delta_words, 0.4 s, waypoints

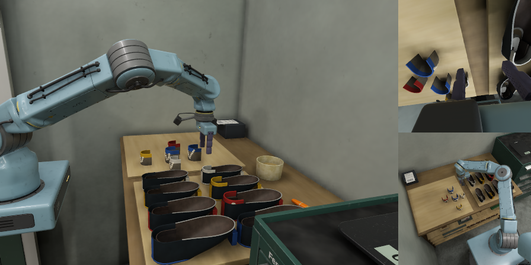R 23 310 921, -1 100 -2, 28 -2 -96, 63. Camera 416, 1 28 96, 100 -3 0

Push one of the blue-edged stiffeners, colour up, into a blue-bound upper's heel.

R left 25 away 101 tipaway 1 ccw 1
